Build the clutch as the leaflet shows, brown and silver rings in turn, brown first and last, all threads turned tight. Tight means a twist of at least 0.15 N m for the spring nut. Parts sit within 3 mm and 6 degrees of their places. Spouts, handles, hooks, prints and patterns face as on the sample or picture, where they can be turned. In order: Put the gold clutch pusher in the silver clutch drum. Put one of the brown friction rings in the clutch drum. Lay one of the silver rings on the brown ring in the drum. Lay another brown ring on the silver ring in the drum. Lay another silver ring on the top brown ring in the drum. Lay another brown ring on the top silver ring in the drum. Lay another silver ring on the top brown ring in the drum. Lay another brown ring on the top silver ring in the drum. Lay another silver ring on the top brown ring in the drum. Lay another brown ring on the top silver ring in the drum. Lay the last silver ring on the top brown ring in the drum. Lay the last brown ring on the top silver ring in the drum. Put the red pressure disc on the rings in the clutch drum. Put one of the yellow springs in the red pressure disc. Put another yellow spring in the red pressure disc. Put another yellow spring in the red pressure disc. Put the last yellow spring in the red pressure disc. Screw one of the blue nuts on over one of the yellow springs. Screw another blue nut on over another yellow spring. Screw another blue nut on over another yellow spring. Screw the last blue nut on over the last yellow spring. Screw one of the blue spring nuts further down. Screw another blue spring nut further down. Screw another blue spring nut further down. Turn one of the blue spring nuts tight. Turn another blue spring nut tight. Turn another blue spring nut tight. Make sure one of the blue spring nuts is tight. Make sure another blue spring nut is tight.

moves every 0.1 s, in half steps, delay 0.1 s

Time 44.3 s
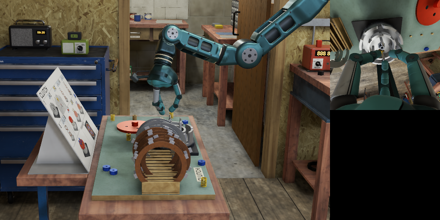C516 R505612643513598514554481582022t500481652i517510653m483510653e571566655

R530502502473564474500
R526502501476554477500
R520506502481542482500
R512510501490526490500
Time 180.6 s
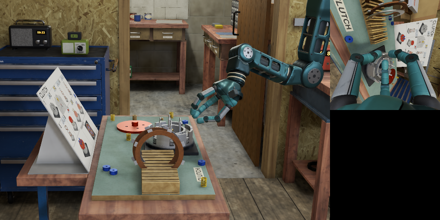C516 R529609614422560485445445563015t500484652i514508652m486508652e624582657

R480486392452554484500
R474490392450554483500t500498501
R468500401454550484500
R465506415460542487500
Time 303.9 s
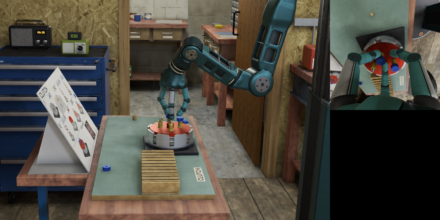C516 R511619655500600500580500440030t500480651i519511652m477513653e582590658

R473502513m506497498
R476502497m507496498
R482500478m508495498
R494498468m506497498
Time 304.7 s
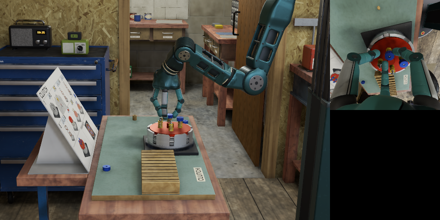C516 R506619651500600500579500439032t500477652i525515654m482510652e577589655

R527500496i491495496
R529500508i493496497
R523500517i499500500
R524502521i502501501
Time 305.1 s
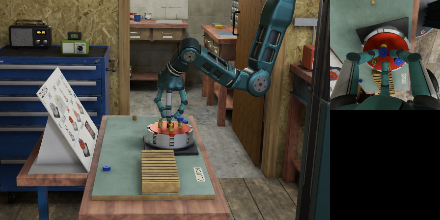C516 R509619649499600500580501439029t500474653i517510651m480511652e581590656

R525502519t500506499
R510502522i502501501
R490502527t500508498
R477500520
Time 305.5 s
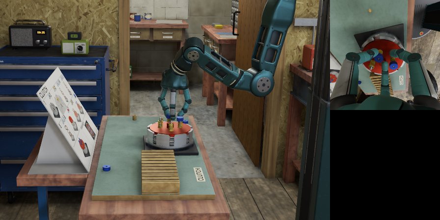C516 R512619653500600500579500439030t500475653i519511652m480511652e584591657

R473500511t500500499
R469500512t500498500
R471500512m506497499
R476500497t500499501m507496498
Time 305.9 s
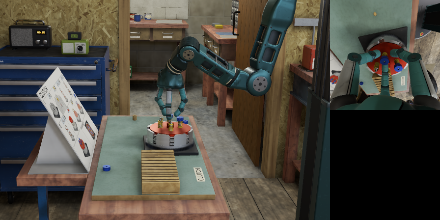C516 R508619656500600500580500440032t500478652i520511652m475515654e580590658

R482500478m509495498
R494500468
R507500475m501500500
R517500485m498501501
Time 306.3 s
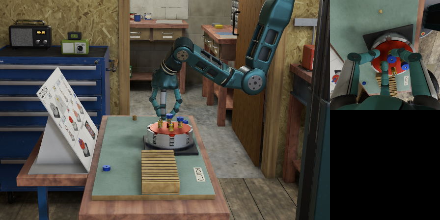C516 R504619654500600500579500439030t500477653i522513653m482510652e577589656

R521500496i495497498
R516500503i495497498
Ri498499499
hold
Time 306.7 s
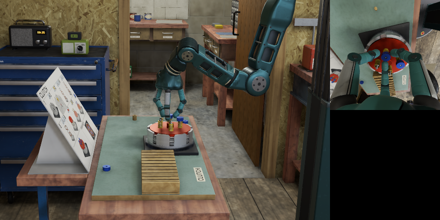C516 R508619652500600500579500439029t500477653i520511652m481511653e580590656

Ri501501501
R500498500
R500492500
R498482498
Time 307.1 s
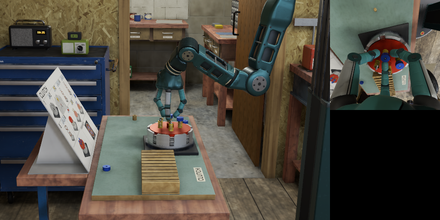C516 R508619653500600500579500439029t500477653i520511653m481511653e580590657

R492468490500498500500
R481454475500492500500t500498500i502501500m498501500
R463448453500486498500
R447450432500478498500t500498500m498501500
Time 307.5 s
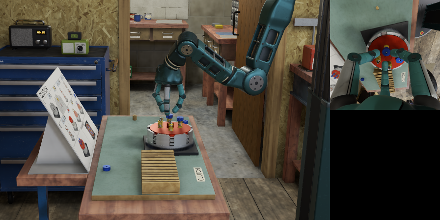C516 R506613651500600500581500441030t500477653i520512653m480511653e576589655

R434460415500474498500
R426470405500470498500
R422478402500470498500
R424482402498470500500
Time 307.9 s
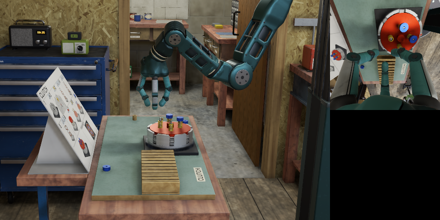C516 R494605634501600501590499456034t500475653i522513653m479512653e561581646

R426484405498470502500
R428484405498470502500
R428484405500470502500
R428484403500470502500
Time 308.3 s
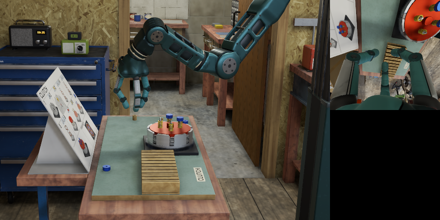C516 R478601614502600501597498476034t500475653i522513653m478512653e548570636

R431486408497470504500
R439486420497474504500
R457490442497480504500
R471492461497488504500
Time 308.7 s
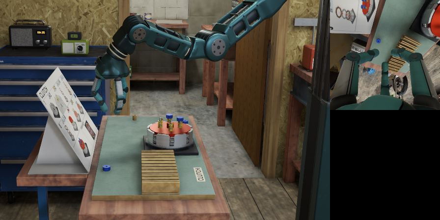C516 R464598596502600501600498497034t500475653i522513653m478512653e538553626

R486498481497494504500
hold
hold
hold
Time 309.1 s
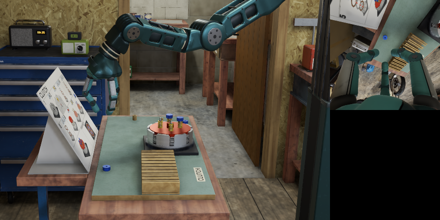C516 R461597590500600500600500503034t500475653i522513653m478512653e535547623

R500502502
R500508502e500508502
R500520502e500518500
R500534500e500532500
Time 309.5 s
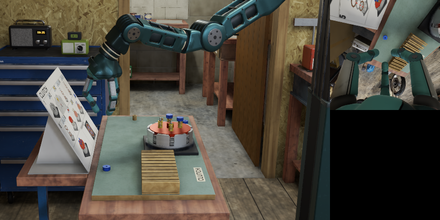C516 R461598590500600500600500503034t500475653i522513653m478512653e535548624

R500544500e500540500
R500548500e500542500
R500546500e500540500
R500542500e500540500
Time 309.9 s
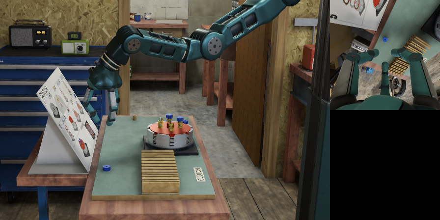C516 R461606590500600500600500503034t500475653i522513653m478512653e535555624

R500538500e498540500
R500538500e498540500
R500540500e498540500
R500542500e500540500
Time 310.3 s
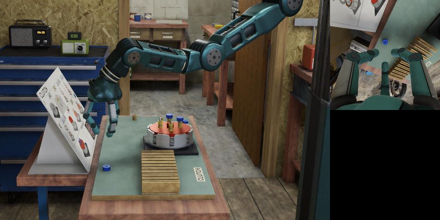C516 R461615590500600500600500503034t500475653i522513653m478512653e535564624

R500538500e500540500
R500538500e500540500
R500540500e500540500
R500538500e500540500
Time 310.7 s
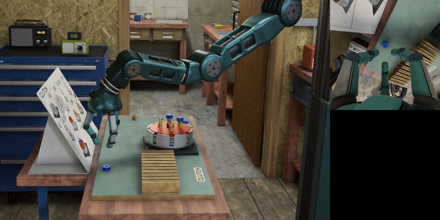C516 R460623590500600500600500503034t500475653i522513653m478512653e535572624

R500538500e500540500
R500532500e498540500
R500522500e498534500
R500508500
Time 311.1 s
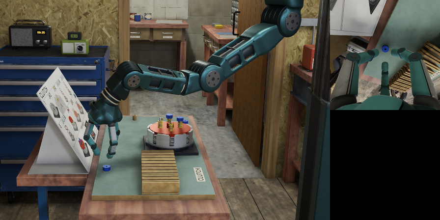C516 R461631590500600500600500503034t500475653i522513653m478512653e535580624

hold
hold
hold
hold
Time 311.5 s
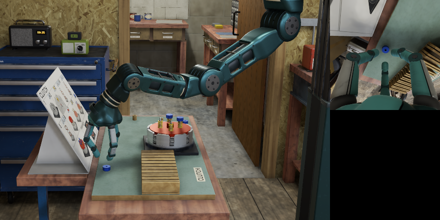C516 R461632590500600500600500503034t500475653i522513653m478512653e535583624

R500508502
R502514502
R502524500
R500532500
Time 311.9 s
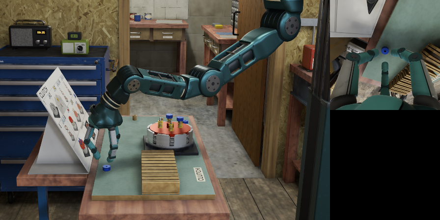C516 R461634590500600500600500503034t500475653i522513653m478512653e535583624

R500536500
R500534500t500503500i497498500m503498500
R500524500t500506500i495497500m505497500
R502516500
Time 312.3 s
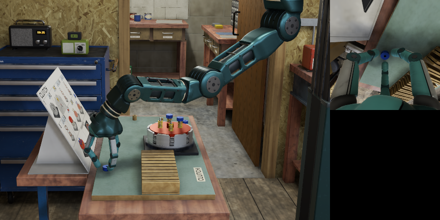C516 R461641590500600500600500503031t500476653i521512653m479512653e536584624

Rt500506500i495497500m505497500
R500502500t500506500i495497500m505497500
R500502500500500498500t500506500i495497500m505497500
Rt500502499i497498498m503498498
